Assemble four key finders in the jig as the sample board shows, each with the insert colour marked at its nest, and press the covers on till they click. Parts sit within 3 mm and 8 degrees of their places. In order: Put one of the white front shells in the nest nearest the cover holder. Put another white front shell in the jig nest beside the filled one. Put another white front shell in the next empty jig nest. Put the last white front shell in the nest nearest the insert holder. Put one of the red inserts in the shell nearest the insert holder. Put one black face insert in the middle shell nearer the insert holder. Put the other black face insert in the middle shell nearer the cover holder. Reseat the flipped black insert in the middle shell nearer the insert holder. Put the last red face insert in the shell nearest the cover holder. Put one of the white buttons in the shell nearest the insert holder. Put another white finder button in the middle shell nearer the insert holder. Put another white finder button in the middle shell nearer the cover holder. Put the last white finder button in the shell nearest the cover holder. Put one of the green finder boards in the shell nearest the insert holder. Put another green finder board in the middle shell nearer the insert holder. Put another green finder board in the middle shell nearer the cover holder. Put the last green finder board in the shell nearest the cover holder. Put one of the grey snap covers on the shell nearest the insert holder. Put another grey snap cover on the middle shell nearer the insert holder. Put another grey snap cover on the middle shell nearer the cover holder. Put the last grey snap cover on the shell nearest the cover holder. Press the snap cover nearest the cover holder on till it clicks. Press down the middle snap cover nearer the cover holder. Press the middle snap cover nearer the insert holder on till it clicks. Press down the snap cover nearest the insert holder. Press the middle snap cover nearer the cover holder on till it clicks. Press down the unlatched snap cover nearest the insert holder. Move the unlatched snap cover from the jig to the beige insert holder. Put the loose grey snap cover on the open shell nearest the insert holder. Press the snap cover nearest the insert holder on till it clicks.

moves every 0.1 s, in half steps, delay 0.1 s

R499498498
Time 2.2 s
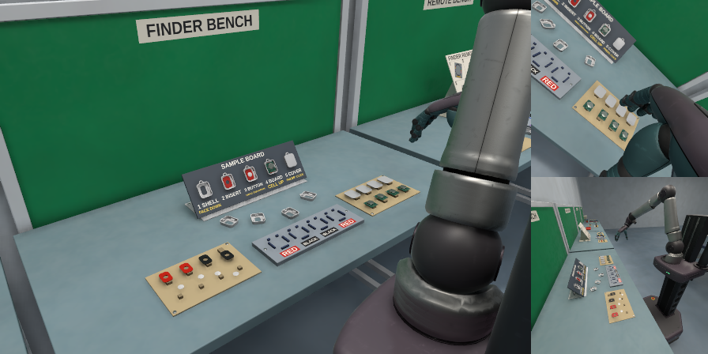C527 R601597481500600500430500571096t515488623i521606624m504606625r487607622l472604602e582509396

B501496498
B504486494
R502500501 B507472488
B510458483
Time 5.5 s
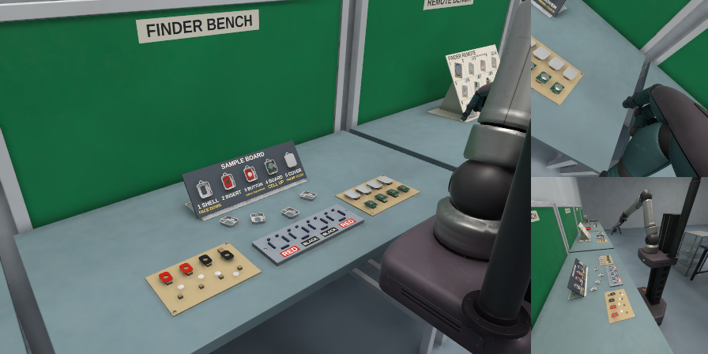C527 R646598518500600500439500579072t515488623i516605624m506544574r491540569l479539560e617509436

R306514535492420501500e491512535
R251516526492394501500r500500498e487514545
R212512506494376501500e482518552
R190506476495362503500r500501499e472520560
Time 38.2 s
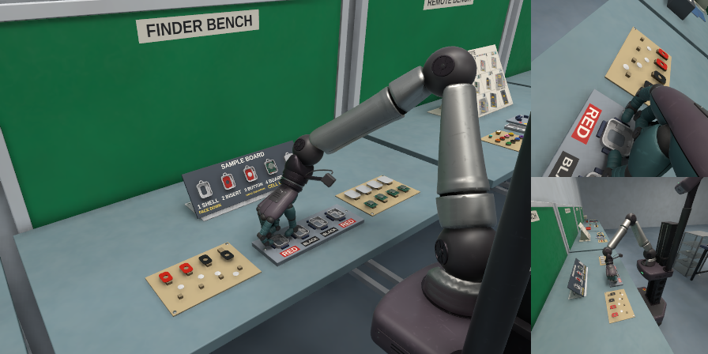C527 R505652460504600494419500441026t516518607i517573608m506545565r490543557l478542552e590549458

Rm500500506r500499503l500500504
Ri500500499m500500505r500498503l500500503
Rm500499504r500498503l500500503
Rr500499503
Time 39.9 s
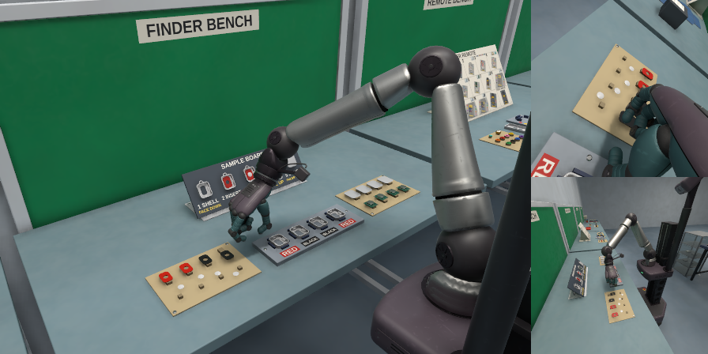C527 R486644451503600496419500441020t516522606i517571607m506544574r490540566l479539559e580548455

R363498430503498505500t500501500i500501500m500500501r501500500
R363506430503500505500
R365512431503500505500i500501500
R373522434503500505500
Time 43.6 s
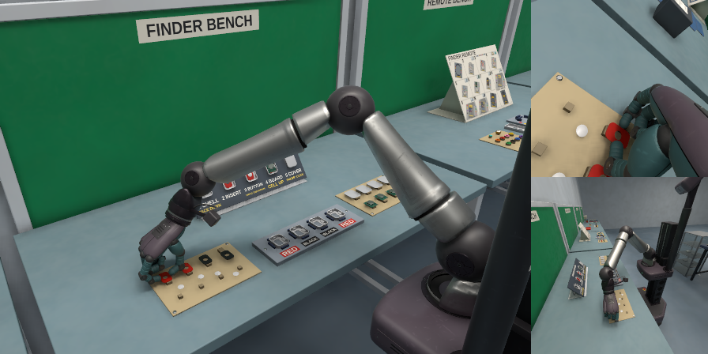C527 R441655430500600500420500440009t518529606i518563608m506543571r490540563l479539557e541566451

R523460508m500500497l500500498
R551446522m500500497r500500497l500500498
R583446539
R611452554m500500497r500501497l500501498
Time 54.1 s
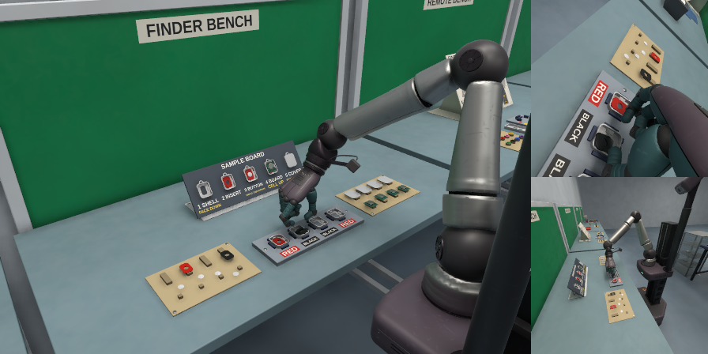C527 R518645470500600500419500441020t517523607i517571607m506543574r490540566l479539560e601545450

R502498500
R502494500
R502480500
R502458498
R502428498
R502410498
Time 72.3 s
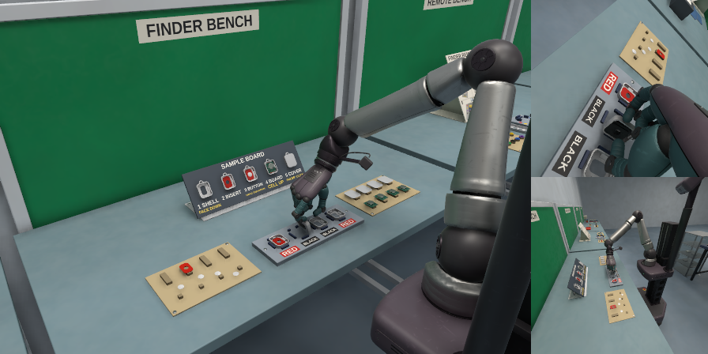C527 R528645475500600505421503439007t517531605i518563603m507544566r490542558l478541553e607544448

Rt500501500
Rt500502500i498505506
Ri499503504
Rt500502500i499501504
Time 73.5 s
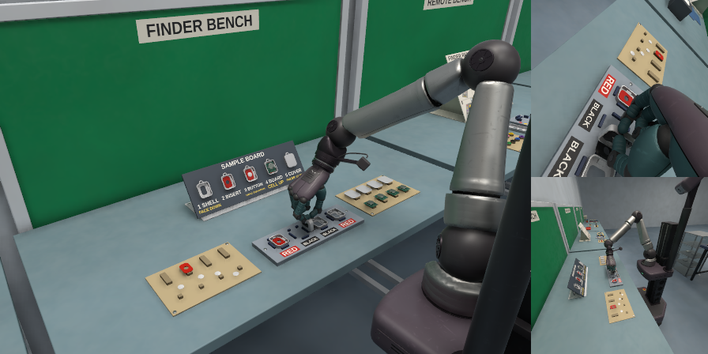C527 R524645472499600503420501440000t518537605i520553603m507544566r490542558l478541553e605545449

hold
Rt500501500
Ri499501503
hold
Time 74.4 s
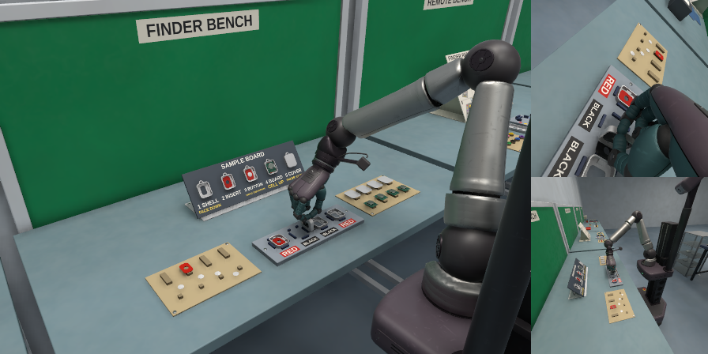C527 R524645472499600503420501440000t518538605i520551603m507544566r490542558l478541553e605545449

Rt500500501i499502504r500500501
Rm500500501l500499501
R504504501497500504500m500499502r500500502
R506504503495500507500t500502499i499501503
R508504503490500515500t500503499m499500500r500499500
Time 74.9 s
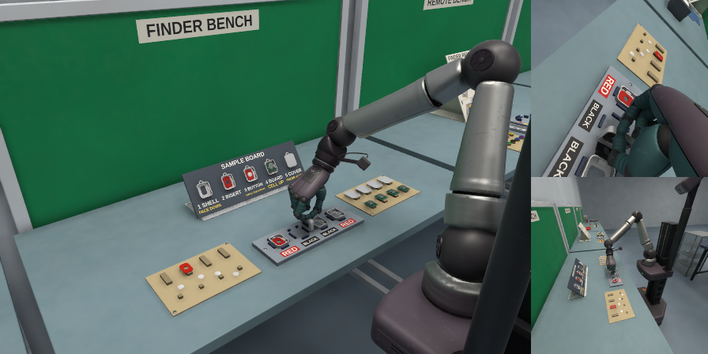C527 R524645472499600502420500440000t518537606i520551604m507544567r490542559l478540554e606545449

R509504506487500520500m500501499r500500499l501501500
R511504506482500524500t500501500
R513506508480500527500m500500501r500501500l501500500
R513506508479500529500r500500501l500500501
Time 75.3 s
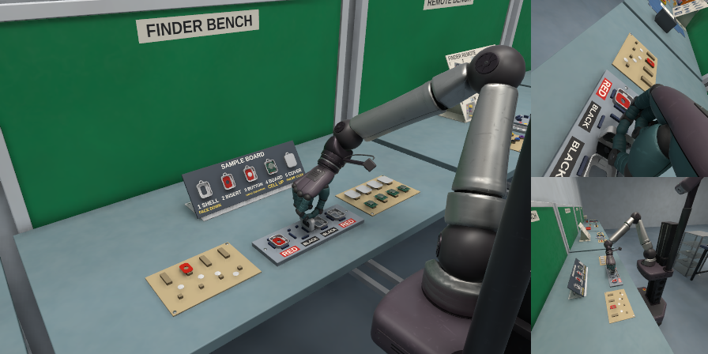C527 R525645472489599495421488440000t517538606i520551605m507544566r490542559l479541553e610548453

R513508508479500531500
R511508508479500529500m500500501l500500501
R509508506482500527500
R508508503485500520500
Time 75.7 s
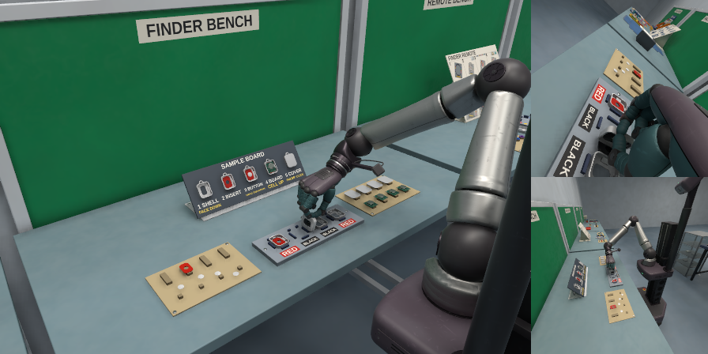C527 R526645473473595484424469443000t517538606i520551605m506544567r490542560l478541554e619555460

R504506503492500513500t501503499i500500502m500500499
R502506500r500500499l500500499
Rt500502499m500500498
Rm500500499
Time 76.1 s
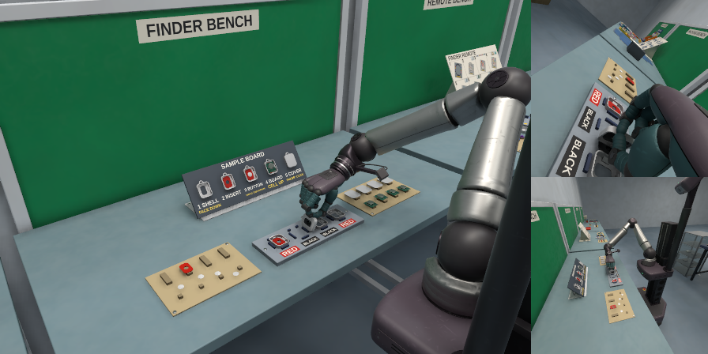C527 R527645474467592479427460444000t518539606i520551605m506544567r490542560l478541554e624561464

Rm500500501l501500500
Rr500500501
R500506500497500504500l501500501
R504508503492500511500
R506510503487500518500
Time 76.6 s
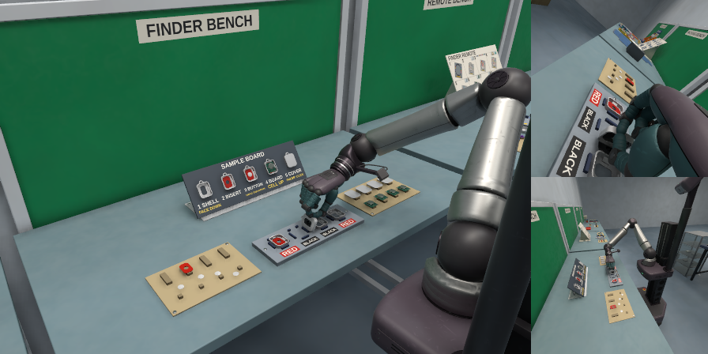C527 R527645474466591478427459445000t518539606i520551605m506544567r490542560l479540554e624561464

R507510505484500522500
R507512505484500522500m500500501
R506510503487500518500
R504510501490500515500
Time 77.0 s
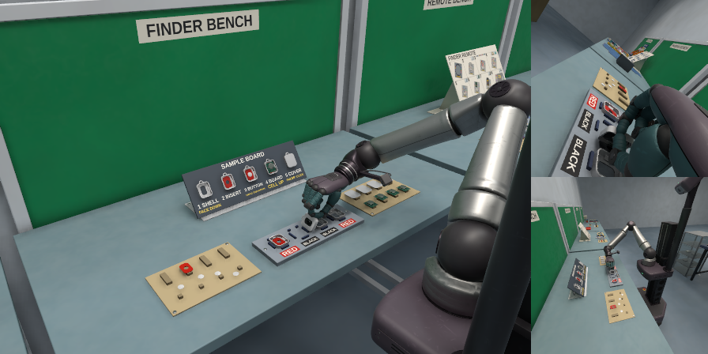C527 R528646474456585471433447448000t517539606i520551605m506544568r490542560l479540555e629568468

hold
hold
hold
hold
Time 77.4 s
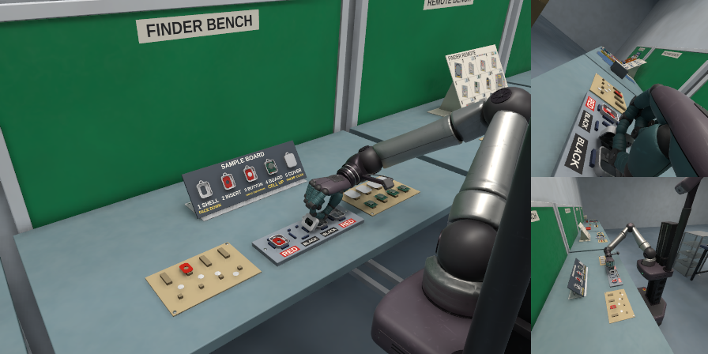C527 R528646475452581468435442450000t517539606i520551605m506544568r490542560l479540555e632573470

R495502495507500491500
R491500494513500484500
R487496492520500473500
R485496490525500468500
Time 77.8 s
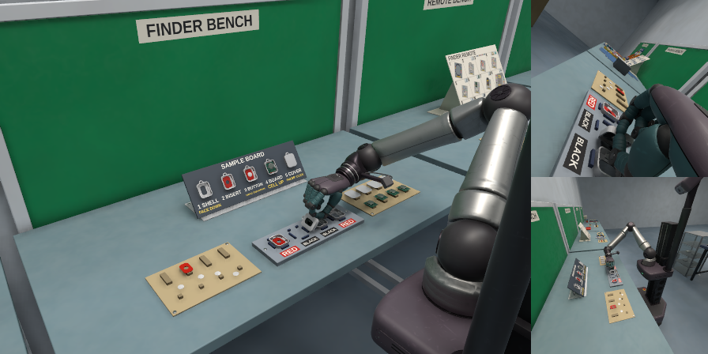C527 R528646475456585470433447449000t517539606i520551605m506544568r490542560l479540555e631571469

R484494487530500462500
R482496485531500460500
R482496485531500458500
R484498485531500458500
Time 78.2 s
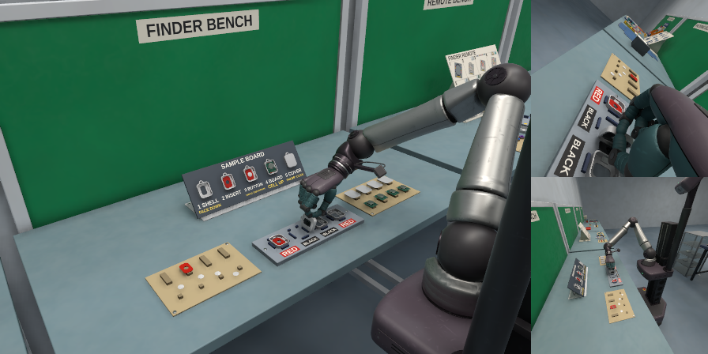C527 R526645474473595483424469442000t517539606i520551605m506544568r490542560l479540555e622559462

R484498487533500459500
R484500487533500461500
R484500487530500464500
R486500488525500470500
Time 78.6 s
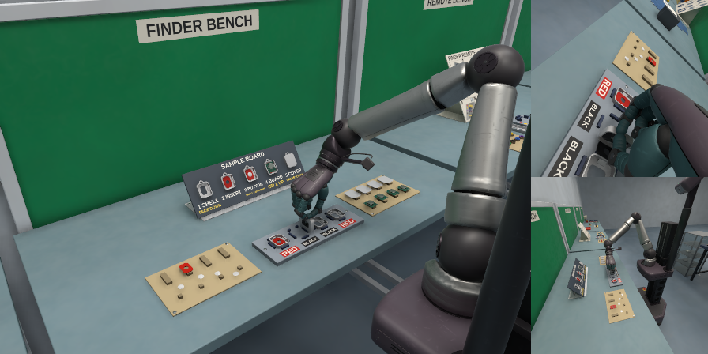C527 R524644472495600499421496439000t517539606i520551605m506544568r490542560l479540555e610548452

R486500488522500473500
R486500488520500473500
R486500488518500475500
R486500488518500476500
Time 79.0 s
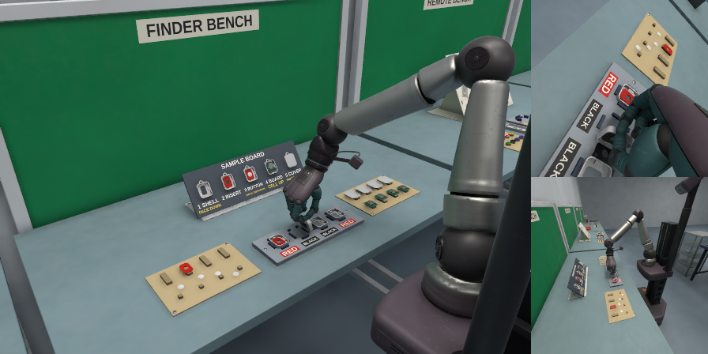C527 R523644471511599511421515440000t517539606i520551606m506544568r490542560l479540555e601543446

R487500490515500482500
R487498490512500488500
R489494490
R491490493500500500500
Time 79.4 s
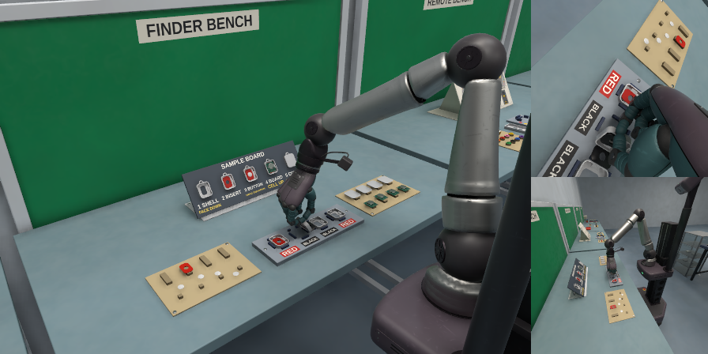C527 R521644470520596518423527442000t517539606i520551607m506544568r490542560l479540555e595541443

R494490497488500512500i500499500
R496492501478502525500
R497496506470502534500
R499496508470502536500
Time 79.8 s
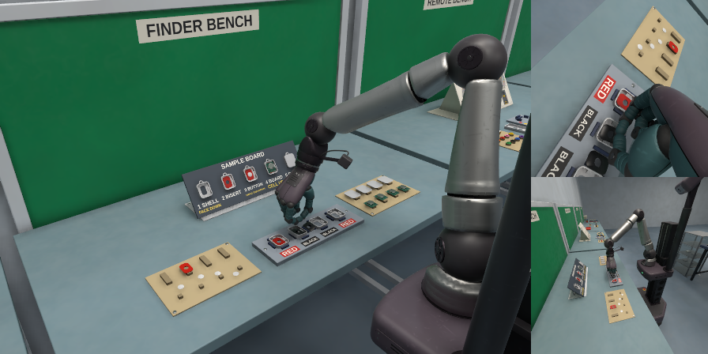C527 R519643469514598512422519441000t517539606i520551607m506544568r490542560l479540555e596541444

R499496508478502527500
hold
hold
R500500498498500502500
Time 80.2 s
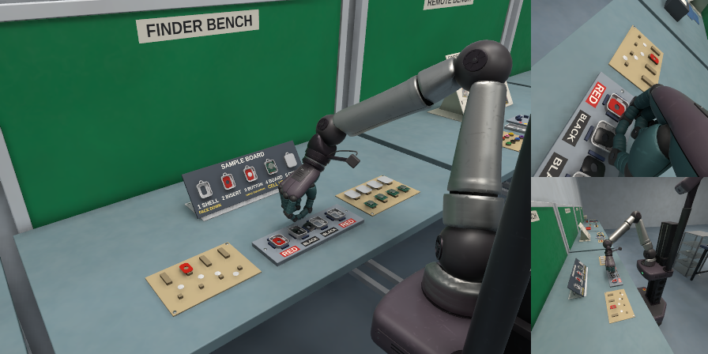C527 R518643470500600501420501440000t517539606i520551607m506544568r490542560l479540555e602545450

hold
hold
Ri500500501
Rt510506501i498508506m500499504r500499501
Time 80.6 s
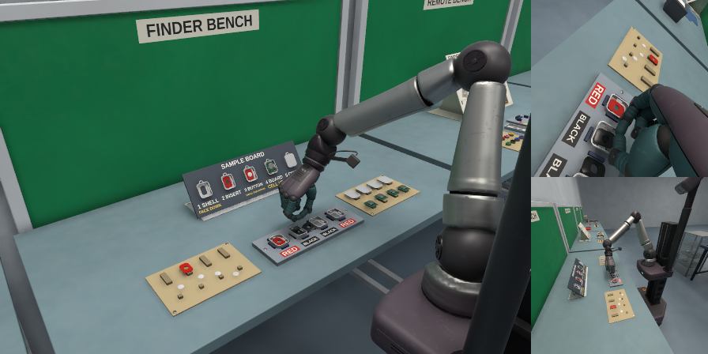C527 R518643470500600500420500440000t517539606i520551607m506544568r490542560l479540555e603546451

Rt531519499i497537514m498507534r500497518l501498506
Rt542534490i502574502m497548557r497519551l499502528
Rt536544477i504574489m497595539r491571554l490532548
Rt513547469i509549482m497597504r493600521l480576530
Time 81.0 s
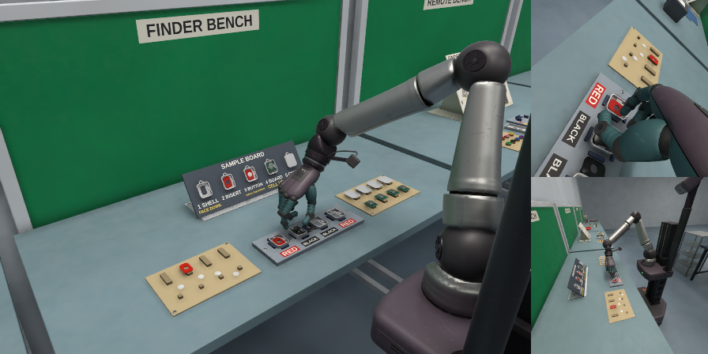C527 R518643470500600500420500440009t554562603i518606620m503566619r489545597l479538573e603546451

Rt495535475i507518488m502559481r496580491l481576505
Rt493518484i505508493m502520486r500537482l489543489
Rt493503499i498494505m502501499r500512490
Rt497487509i491465522m500458517r500484510l500495503
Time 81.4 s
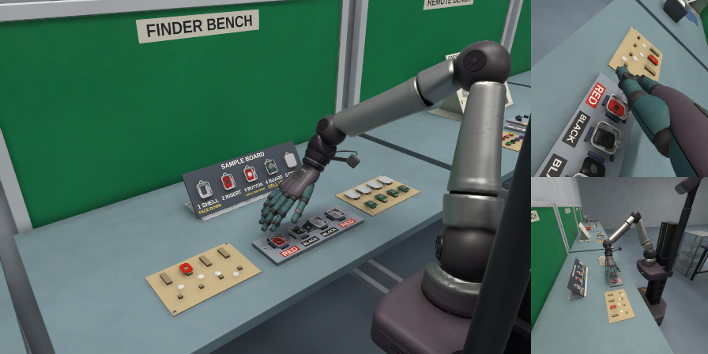C527 R518643470500600500420500440025t559603573i526639602m504647609r483639603l460614593e603546451

Rt489471514i491431526m500412501r504430513l506464511
Rt479459510i496420514m502407465r507404481l515431492
Rt469457498i499446502m503443451r506425454l516434466
Rt477470494m502482467r504469453l506462460
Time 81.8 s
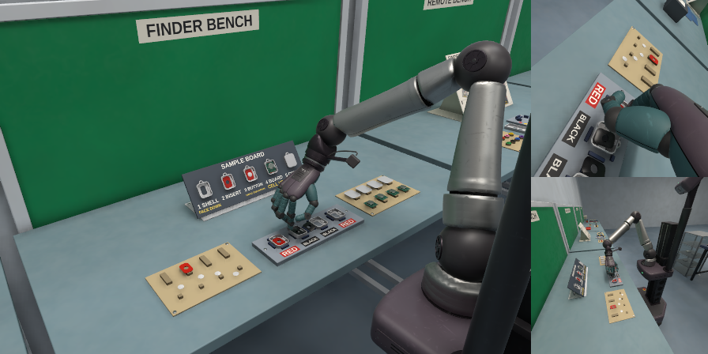C527 R518643470500600500420500440000t542570587i517564628m505550597r488554603l473560598e603546451

Rt486484494i500493498l504491475
Rt494493498m500499495r500500492l504500493
R502498498500500502500t498498499i501496499r500500497l501500495
R506500503495496505500t498498499
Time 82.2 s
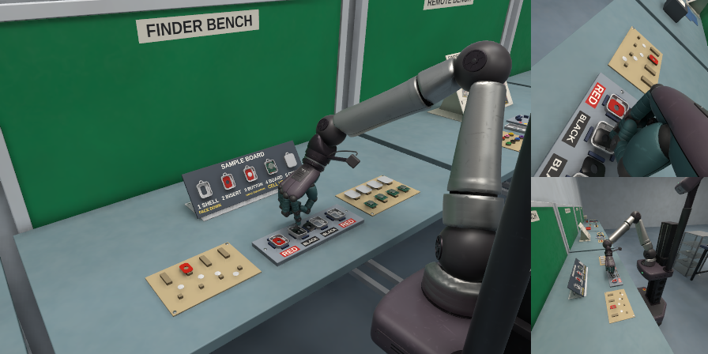C527 R518643470500600500420500440000t524546581i517550625m506544576r490540567l477538563e603546451

R509502506488490512500i500499500
R514506512483484518500
R519508519478482523500t499499500e537548562
R525512524476480525500
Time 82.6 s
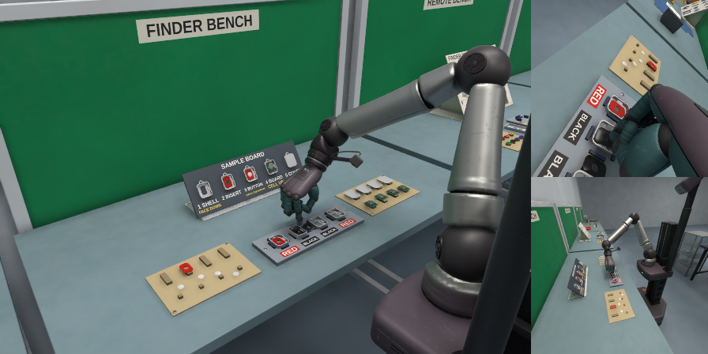C527 R519644471494600494423491436000t522544580i517548625m506543574r490540566l477538560e605548455

R528514527474480526500t499500500
R528514527474478526500
R527514524476480527500
R523512520478480525500
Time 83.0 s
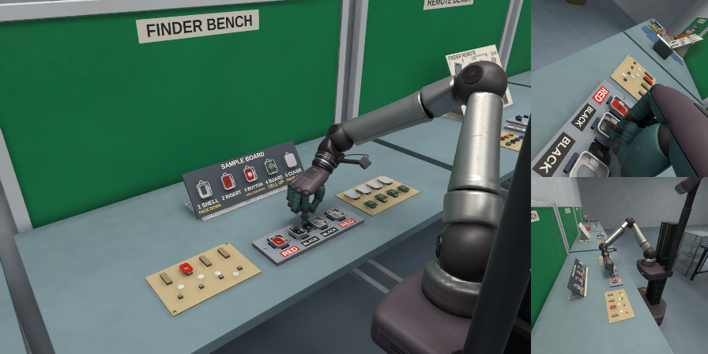C527 R522645474482596479433472431000t521544580i517548625m506543574r490540566l477538560e612558466

R516510515480484521500
R511512510486488514500
R505516505
R502518500
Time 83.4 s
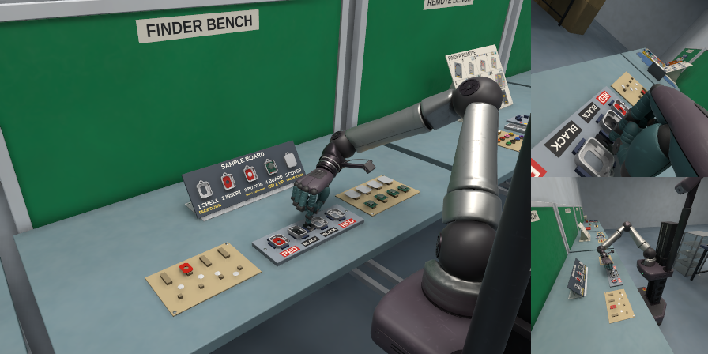C527 R525647477474591468443458429000t521544580i517548625m506543574r490540566l477538560e616568474

R500516498
R500512498
hold
R503504496
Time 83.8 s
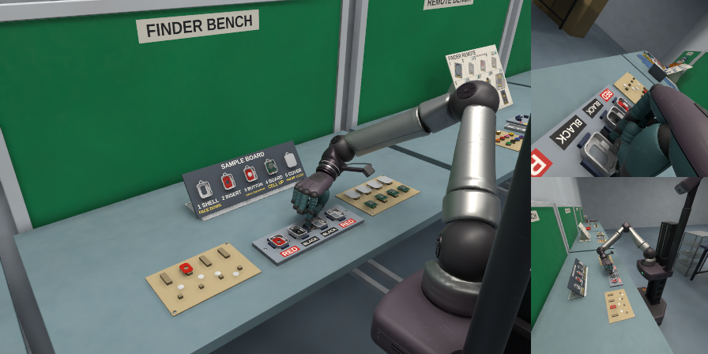C527 R525650477473590466444457429000t521544580i517548625m506543574r490540566l477538560e616571476

R505502493i500499500
R508502487
R513502482
R516502476
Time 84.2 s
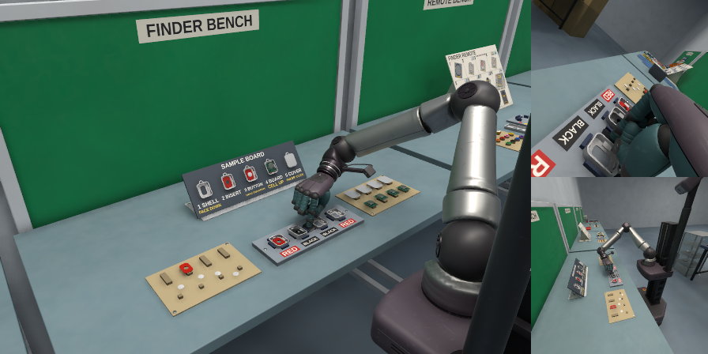C527 R525650476473590467444457429000t521544580i517548625m506543574r490540566l477538560e616571476

R518504473
R519504471
R519504471
R516504474
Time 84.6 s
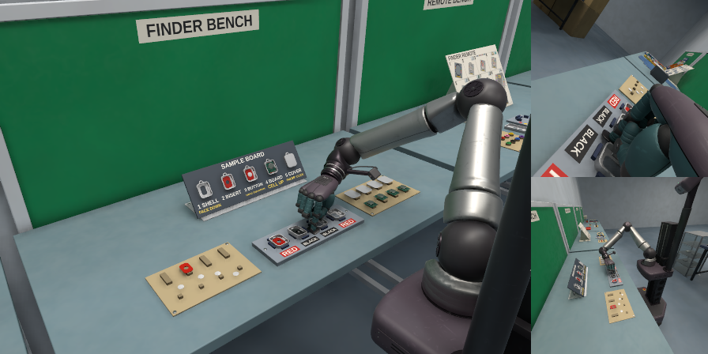C527 R528650472473590467444457429000t521544580i517547624m506543574r490540566l477538560e618569474

R512504478
R509504481
Ri500501500
R505498493
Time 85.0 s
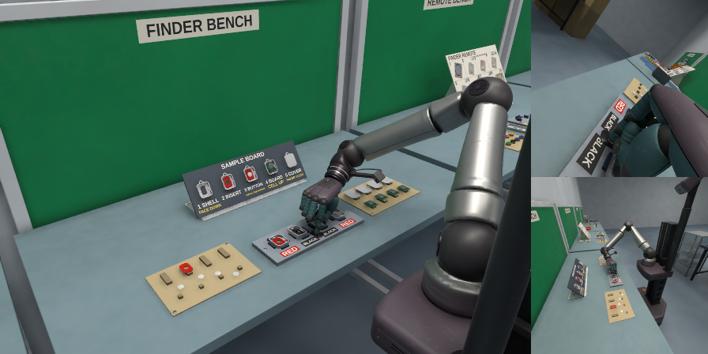C527 R530650469473590466444457429000t521544580i517547624m506543574r490540566l477538560e620568472

R503492496i500502501
R500480498
R500468500i499502501
R500460500
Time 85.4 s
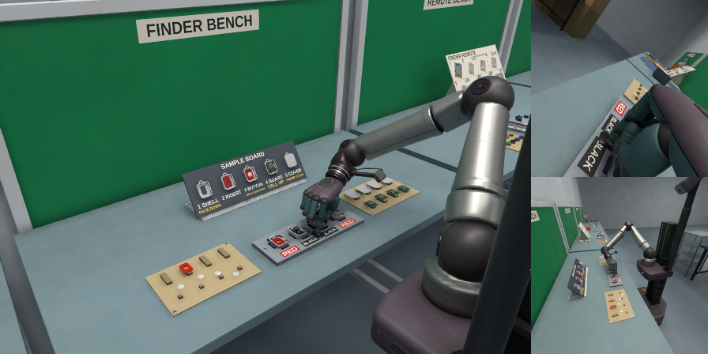C527 R530649469474590467444457429000t521544580i518548625m506543574r490540566l477538560e621567471

R500458500
R500468498
hold
hold
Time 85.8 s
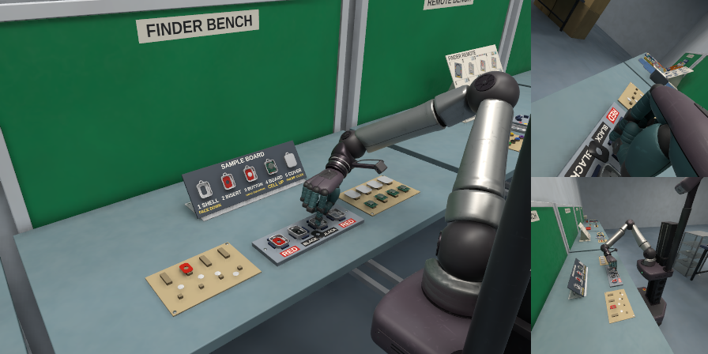C527 R530643469474591467444458429000t521544580i517548625m506543574r490540566l477538560e621564469

hold
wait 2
Rt500500507i499508502
Rt498492528i498522504
Rt496469542i498542502l501501500
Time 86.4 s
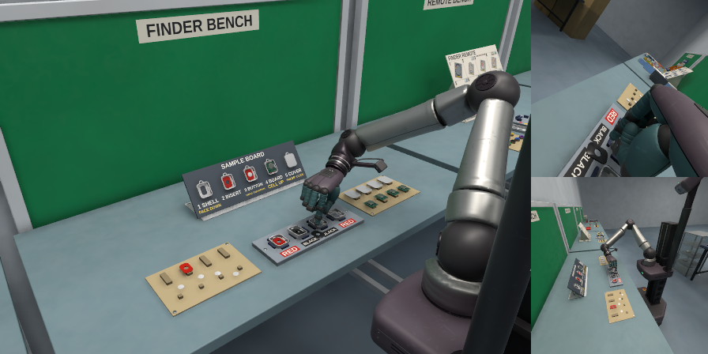C527 R530643469474590467444457429000t521544584i516552626m506543574r490540566l477538560e621564468

Rt495447534i499548497
Rt496452516
Rt498474502i500518496l501500500
Rt499486498
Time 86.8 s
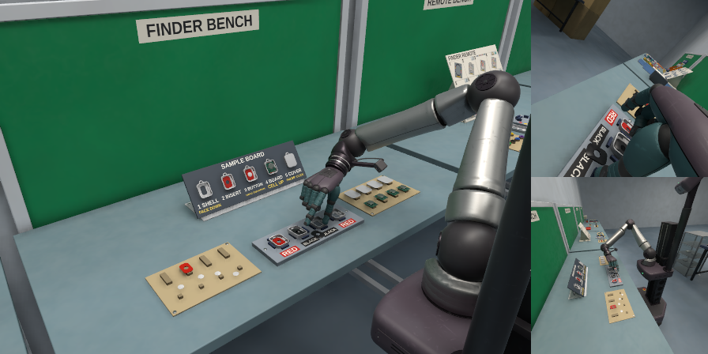C527 R530642468474590467444457429058t515499626i515602625m506543574r490540566l478539559e621564468

Rt500487496
Rt500485495
R502504500500500500500t500497498i500495502
R504504501502500498500t500505499i500489502
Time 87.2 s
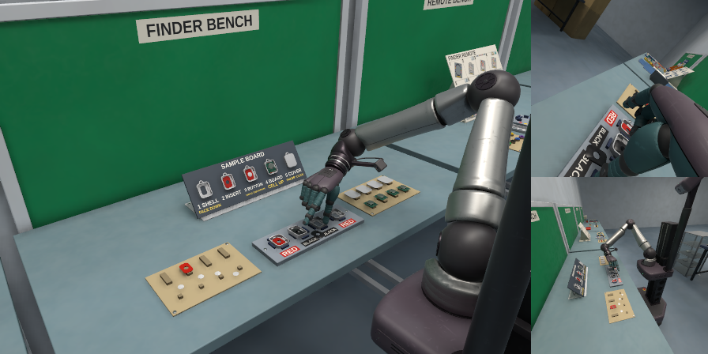C527 R529642468474591467444458429063t515497625i515606624m506543574r490540566l479539560e621563468

R504504501505500497500t500506499i500489501
R503504496507500493500i500488497
R501504494509500491500t500504496i500489491
R501504494511500492500t500507491i501486482
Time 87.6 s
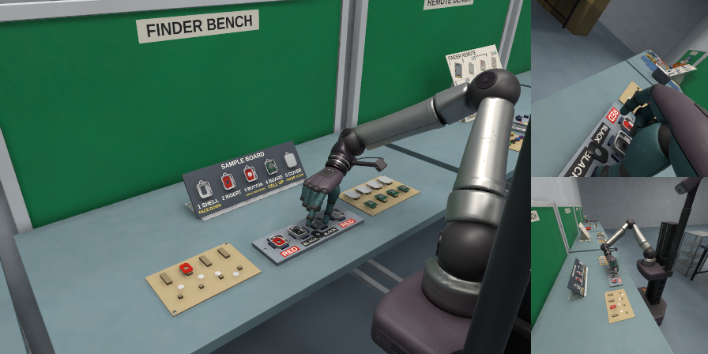C527 R530643469476592469443461428048t515503625i515590624m506543574r490540566l479539560e620562467

R503504494513502492500t500512483i501489486
R503506494513502492500i501490491
R503508494512502490500t501510490i501497498
R501510494512500490500t501503496i501495499
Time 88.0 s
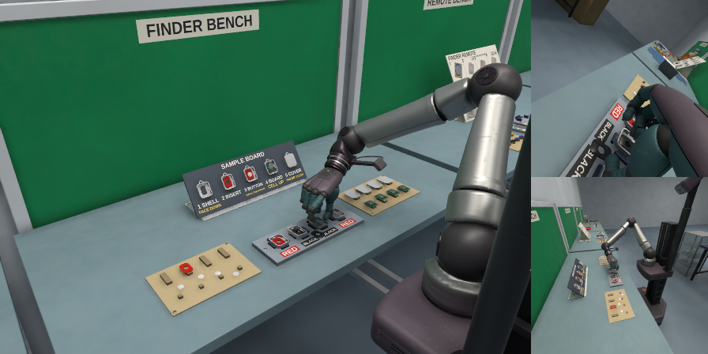C527 R530644468480595476441469426028t516516609i516574608m506543574r490540566l479539560e618559464

R501512494512500490500t500503499i500497500
R501514494514500490500i500499500
R501514494513500492500t500504499i500498499m500500498r500500498l500500498
R501514494513500492500t501500500i500499500m500501500r500500499l501500500
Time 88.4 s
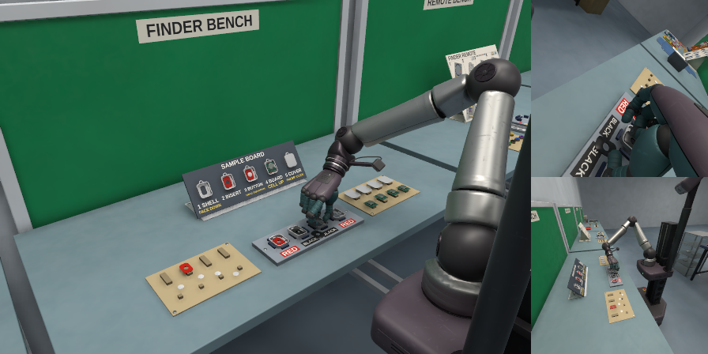C527 R531646468486597482439477424023t516520607i517572607m506543574r490540566l479539559e616556462

R501514496511500492500t500501499i500497499m500500499r500500498l500500499
R501512496512500490500t501502501i500500501m500500501r500500501l500500501
R499512496512502490500t500503500i500499500r500500501
R501510496514500490500t501501501i500501501
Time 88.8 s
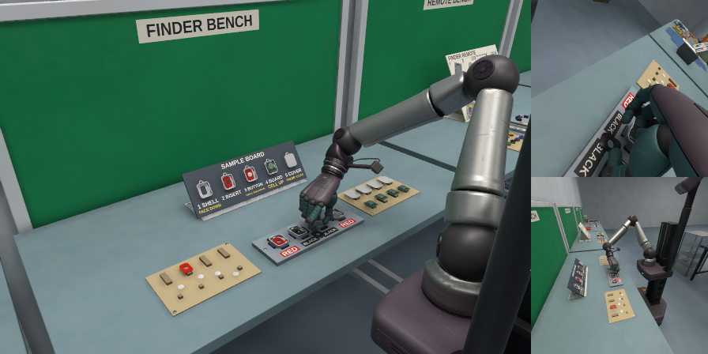C527 R531648467491599488438485423020t517522606i517570607m506544574r490540565l479539559e614554460

R501508496514502490500i500501500
R501506496512500490500
R499506496511500492500t500500499
R498504498511500492500
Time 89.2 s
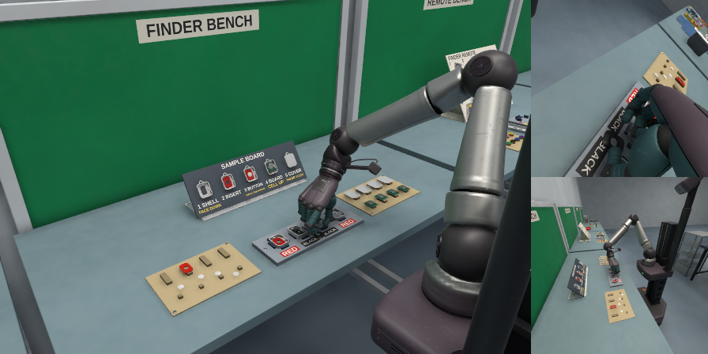C527 R531650467496600495437493423020t517522607i517571607m506544574r490540566l479539559e611551458

R500504498509500493500
R500500498507500495500
hold
hold
